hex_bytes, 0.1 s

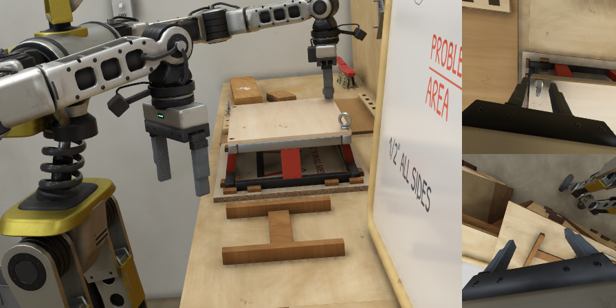R -107 329 1000, 0 100 0, -60 0 80, 99. L 209 354 1669, 0 100 0, -15 0 -99, 43. Base. Camera 492, -3 28 96, 100 10 0

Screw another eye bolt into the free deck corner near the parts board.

80080080080080080019C8008008008008008009C9800800800
